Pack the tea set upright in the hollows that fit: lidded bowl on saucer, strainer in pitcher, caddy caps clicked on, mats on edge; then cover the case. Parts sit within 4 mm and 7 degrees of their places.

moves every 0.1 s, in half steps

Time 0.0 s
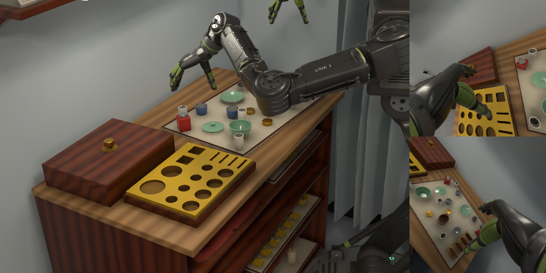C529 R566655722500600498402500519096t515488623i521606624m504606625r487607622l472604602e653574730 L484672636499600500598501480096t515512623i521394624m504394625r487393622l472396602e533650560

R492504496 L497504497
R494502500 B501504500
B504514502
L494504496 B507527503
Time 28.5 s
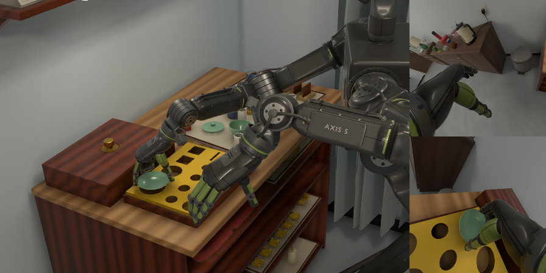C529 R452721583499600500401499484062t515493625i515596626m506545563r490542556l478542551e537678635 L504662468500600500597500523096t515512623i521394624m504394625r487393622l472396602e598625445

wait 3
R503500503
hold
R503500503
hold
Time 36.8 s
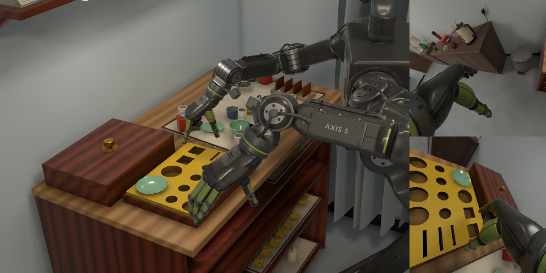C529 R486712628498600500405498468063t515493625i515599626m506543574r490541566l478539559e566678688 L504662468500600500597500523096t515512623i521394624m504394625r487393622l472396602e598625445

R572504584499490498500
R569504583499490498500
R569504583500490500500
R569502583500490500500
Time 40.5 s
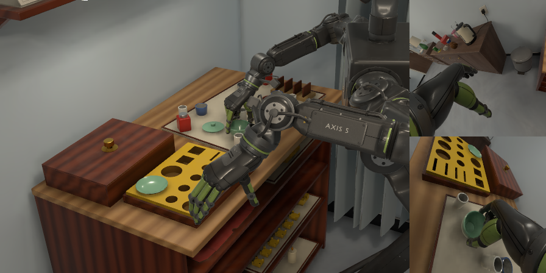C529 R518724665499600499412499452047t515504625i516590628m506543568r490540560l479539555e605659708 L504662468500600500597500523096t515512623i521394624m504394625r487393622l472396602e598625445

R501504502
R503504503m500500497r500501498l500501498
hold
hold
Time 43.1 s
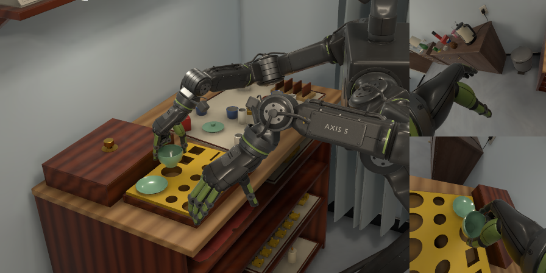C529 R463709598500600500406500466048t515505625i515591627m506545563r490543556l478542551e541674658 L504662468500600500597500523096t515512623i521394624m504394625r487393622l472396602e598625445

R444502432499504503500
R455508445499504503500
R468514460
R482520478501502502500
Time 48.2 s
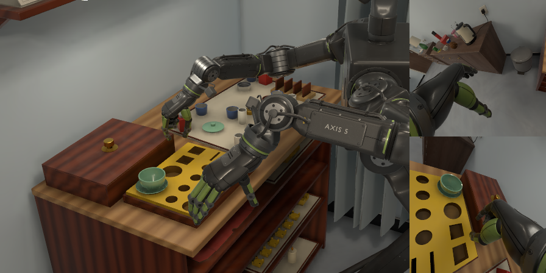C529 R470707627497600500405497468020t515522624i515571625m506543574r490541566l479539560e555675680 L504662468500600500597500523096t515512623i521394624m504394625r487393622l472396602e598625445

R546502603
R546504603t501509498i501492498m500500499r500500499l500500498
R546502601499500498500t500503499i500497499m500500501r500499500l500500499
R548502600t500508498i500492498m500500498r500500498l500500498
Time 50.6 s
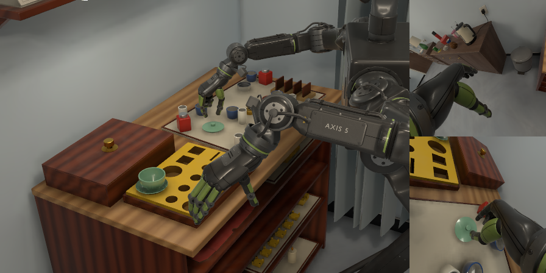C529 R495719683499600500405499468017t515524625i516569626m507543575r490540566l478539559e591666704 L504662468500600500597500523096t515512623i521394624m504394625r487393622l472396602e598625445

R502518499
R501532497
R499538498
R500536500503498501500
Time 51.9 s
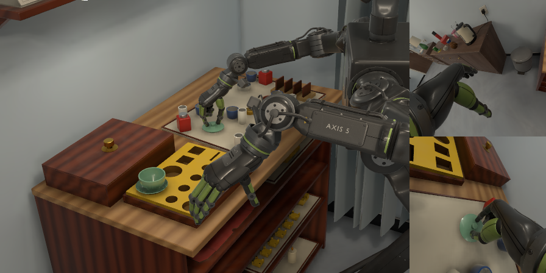C529 R495728682499600501405499468014t515525625i515564626m507543575r490540566l478539559e590670703 L504662468500600500597500523096t515512623i521394624m504394625r487393622l472396602e598625445

R501512502t500508500i501494500
Rt500509499i501493499
Rt500511498i501492499
Rt501511499i501493500
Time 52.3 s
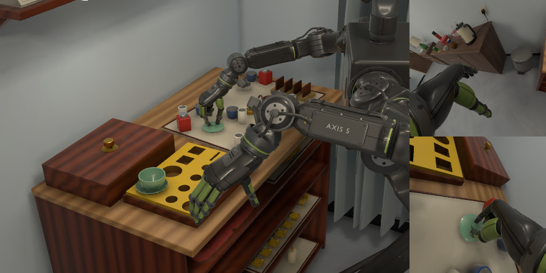C529 R494728682498600501405499468008t514528626i516559626m507543575r490540566l478539559e590670703 L504662468500600500597500523096t515512623i521394624m504394625r487393622l472396602e598625445

Rt501510499i500499500
Rt501507498i501495498m500500499
Rt501512496i501490496m500500498r500500498l501500499
Rt502516495i503484494m500500497r500500497l501501497
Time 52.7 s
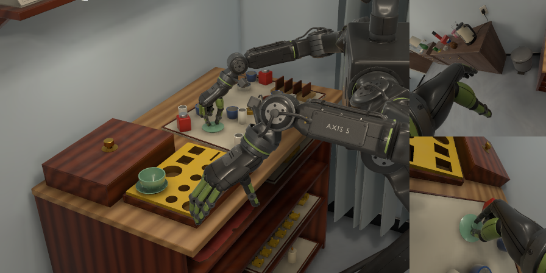C529 R494728682498600501405499468006t514529625i516558626m507543574r490540566l478539559e590670703 L504662468500600500597500523096t515512623i521394624m504394625r487393622l472396602e598625445

Rt502517495m500500497r500500497
Rt502517495m500500497r500500497l501500497
Rm500500497r500500497l500500498
Rm500500497r500500497l500500498
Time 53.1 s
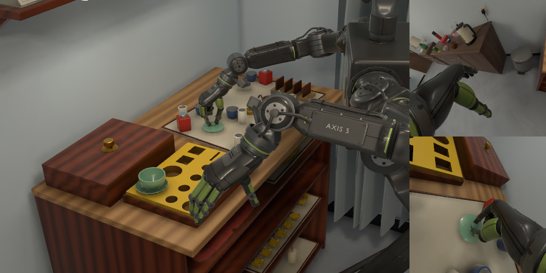C529 R494728682498600501405498468005t515530625i517557626m507543570r490540561l479540555e590670703 L504662468500600500597500523096t515512623i521394624m504394625r487393622l472396602e598625445

hold
Rm500500497r500501497l500501498
hold
Rm500500497r500501498l500501498
hold
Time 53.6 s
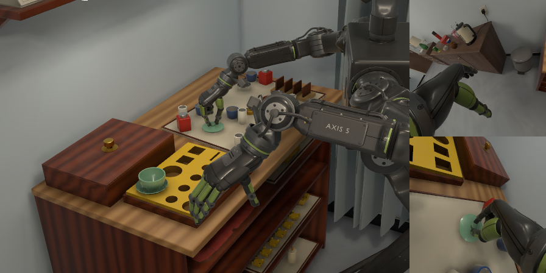C529 R494728682498600501405498468005t515530625i517557626m507543565r490541558l478541552e591670703 L504662468500600500597500523096t515512623i521394624m504394625r487393622l472396602e598625445

R502504499m500501498r500501498l500501498
R502484499
R499454496
R494424489m500501499r499501499
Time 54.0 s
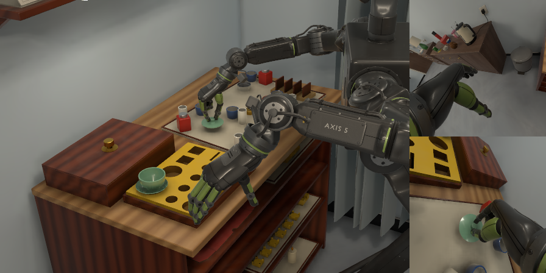C529 R494721682499600501405499468005t515531625i517557626m507544564r490542556l478542551e591668703 L504662468500600500597500523096t515512623i521394624m504394625r487393622l472396602e598625445

R488418470
R477424449
R466446427
R461470414
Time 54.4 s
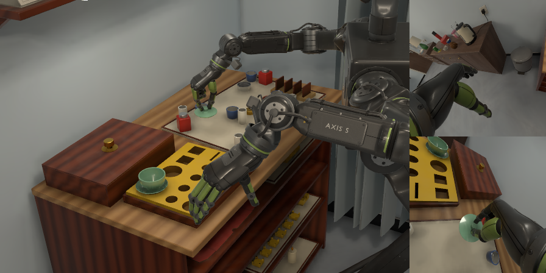C529 R488707669498600501405499468006t515531625i517557626m507545563r490543555l478542550e584667702 L504662468500600500597500523096t515512623i521394624m504394625r487393622l472396602e598625445

R459488408
R459498406e434514465
R459502406e433510461
R459500406
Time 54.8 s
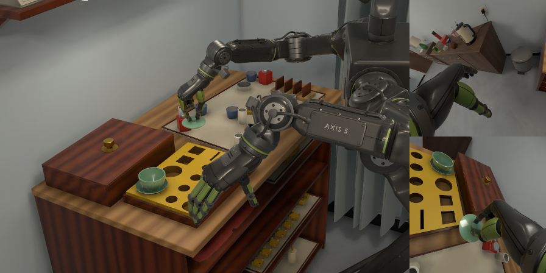C529 R479706648499600501405499468006t514531625i517557626m507545563r490543555l478542550e569670694 L504662468500600500597500523096t515512623i521394624m504394625r487393622l472396602e598625445

R459500406
R459502408
R461502407t503516496
R461500407
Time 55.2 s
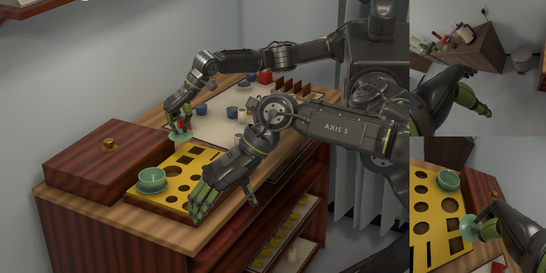C529 R469706627499600501405499468006t515531625i517557626m507545563r490543555l478542550e555673681 L503662468500600500597500523096t515512623i521394624m504394625r487393622l472396602e598625445

R461502407
R459500408
R459500408
R461500407
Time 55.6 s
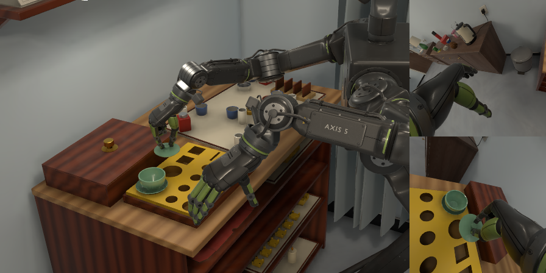C529 R460706606499600501405499468006t515531625i517557626m507545563r490543555l478542550e543673664 L503662468500600500597500523096t515512623i521394624m504394625r487393622l472396602e598625445

R463502411
R465500419
R471502430e471476430
R477502442e478476440
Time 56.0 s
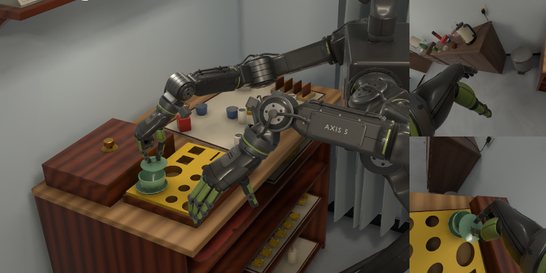C529 R453706590499600501405499468006t515531625i517557626m507545563r490543555l478542550e535670646 L503662468500600500597500523096t515512623i521394624m504394625r487393622l472396602e598625445

R486508463
R494516481
R498518494
R502510499
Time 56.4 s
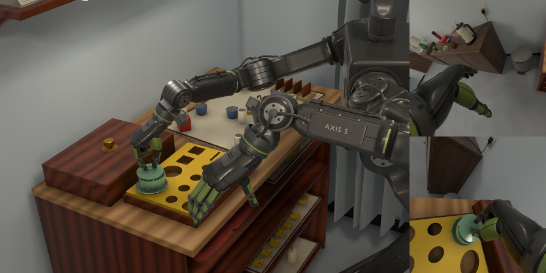C529 R450709584498600501405499468006t515531625i517557626m507545563r490543555l478542550e533669640 L504662468500600500597500523096t515512623i521394624m504394625r487393622l472396602e598625445

hold
hold
hold
Rt503516495
hold
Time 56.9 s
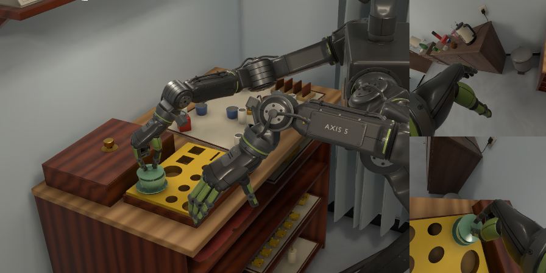C529 R450709584498600501405499468006t515531625i517557626m507545563r490543555l478542550e534669640 L504662468500600500597500523096t515512623i521394624m504394625r487393622l472396602e598625445

hold
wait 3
R503500503
hold
hold
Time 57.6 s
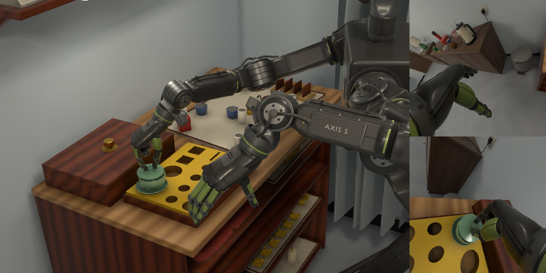C529 R450709584498600501405498468006t516531625i517557626m507545563r490543555l478542550e534669640 L504662468500600500597500523096t515512623i521394624m504394625r487393622l472396602e598625445

hold
R501502504497502499500
R500504506496502499500
R502508506496500499500
R503512503
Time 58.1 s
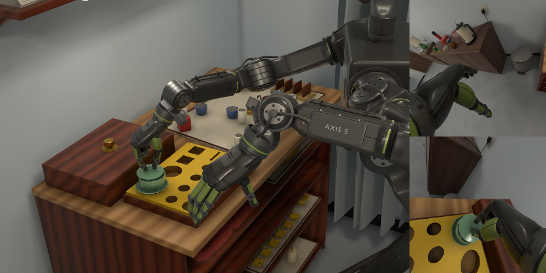C529 R450710585499600498405498468006t516531625i517557626m507545563r490543555l478542550e534670641 L504662468500600500597500523096t515512623i521394624m504394625r487393622l472396602e598625445

R503514503
R503512501
R503508501
hold
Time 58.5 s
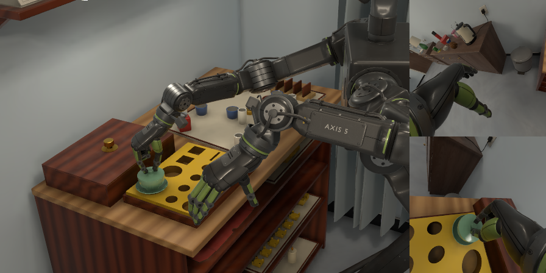C529 R450712585499600498405498468006t516531625i517557626m507545563r490543555l478542550e534671641 L504662468500600500597500523096t515512623i521394624m504394625r487393622l472396602e598625445

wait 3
Rt501508498i500492498
Rt500501500i500499500
Rt500498500i500502500
Rt500496500i500504500
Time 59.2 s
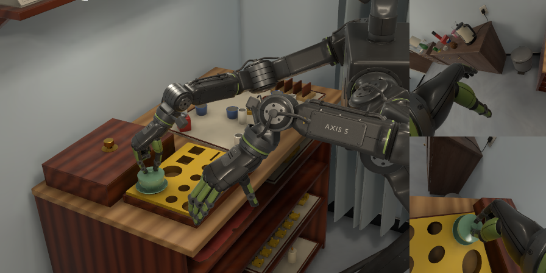C529 R450712585499600498405498468008t515529625i517559626m507545563r490543555l478542550e534671641 L504662468500600500597500523096t515512623i521394624m504394625r487393622l472396602e598625445

Rt500493499i499510499m500500502r500499502l500499501
Rt500495499i499511499m500498506r500498506l501498505
Rt500500499i498509499m500499504r500499505l500499504
R501500502i499502500m500500506l500500504
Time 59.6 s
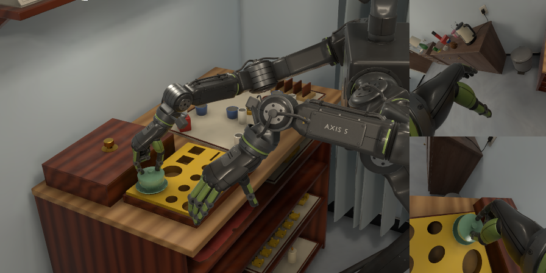C529 R450712585499600498405499468018t515524624i516570625m507544568r490541560l478540554e534671641 L503662468500600500597500523096t515512623i521394624m504394625r487393622l472396602e598625445

R501492502i500498500m500500506r500500502l501499504
R503480501t500502500i500497500r500500502
R503472501r500500502l501499503
R503474501r500500502
